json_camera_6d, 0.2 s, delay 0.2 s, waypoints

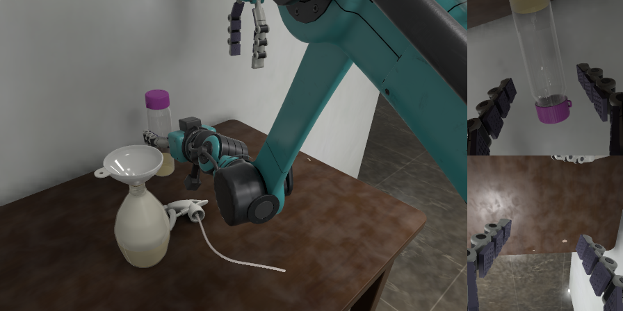R 25 -207 741, -3 85 52, -47 -48 75, 84. L -147 -55 805, -51 -23 83, -85 25 -46, 80. Camera 524, 3 -85 -52
{"right": {"position": [0.025, -0.207, 0.741], "rotation": [-0.885, 0.220, -0.411, -0.465, -0.476, 0.746], "gripper": 0.084}, "left": {"position": [-0.147, -0.055, 0.805], "rotation": [0.103, 0.941, 0.321, -0.854, 0.250, -0.457], "gripper": 0.080}}

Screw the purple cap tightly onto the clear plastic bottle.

{"right": {"position": [0.025, -0.207, 0.741], "rotation": [-0.881, 0.223, -0.417, -0.472, -0.473, 0.744], "gripper": 0.084}, "left": {"position": [-0.115, -0.031, 0.757], "rotation": [0.105, 0.942, 0.318, -0.853, 0.250, -0.458], "gripper": 0.080}}
